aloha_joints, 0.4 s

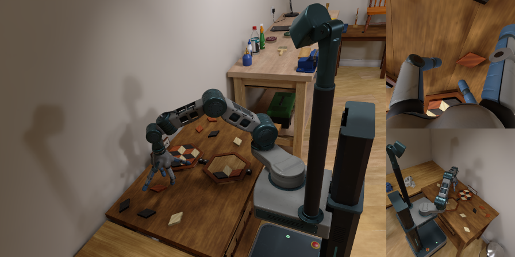R joints 36 -69 41 75 -4 66 64, 580 164 63, -4 1 -100, 89 -46 -4, 62, tips 0 -40 157, 123 0 139, 0 41 158, -124 0 138. Torso joints 550. Base. Camera -120 911 968, 47 -70 -54, -87 -47 -16
[0.629, -1.199, 0.717, 1.300, -0.066, 1.150, 1.109, 0.39, 0.000, -0.040, 0.157, 0.123, 0.000, 0.139, 0.000, 0.041, 0.158, -0.124, 0.000, 0.138, 0.550, 0.000, 0.000, 0.000]

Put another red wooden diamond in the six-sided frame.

[0.482, -1.062, 0.842, 1.124, 0.004, 1.176, 1.144, 0.39, 0.000, -0.041, 0.157, 0.124, 0.000, 0.139, 0.000, 0.041, 0.158, -0.124, 0.000, 0.138, 0.550, 0.000, 0.000, 0.000]
